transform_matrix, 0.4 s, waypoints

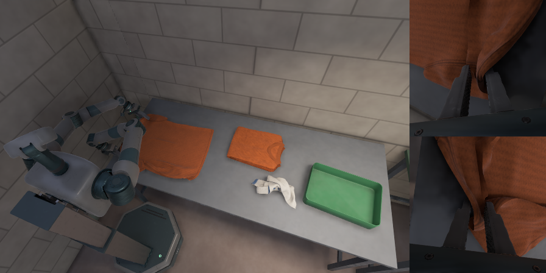R 394 182 27, 15 -30 -94, 8 -94 32, 22. L 766 178 30, 17 -50 -85, -9 85 -52, 22. Base. Camera -102 -780 1342, 51 27 -81, 34 -94 -10
right matrix: 0.985 0.084 0.152 0.394 0.128 -0.944 -0.304 0.182 0.118 0.319 -0.940 0.027; gripper: 0.022
left matrix: -0.980 -0.094 0.173 0.766 -0.169 0.850 -0.499 0.178 -0.100 -0.518 -0.849 0.030; gripper: 0.022
base: 0.000 0.000 0.000

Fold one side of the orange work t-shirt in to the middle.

right matrix: 0.986 0.060 0.156 0.394 0.089 -0.979 -0.184 0.207 0.142 0.196 -0.970 0.033
left matrix: -0.980 -0.093 0.174 0.766 -0.169 0.850 -0.499 0.204 -0.101 -0.518 -0.849 0.037
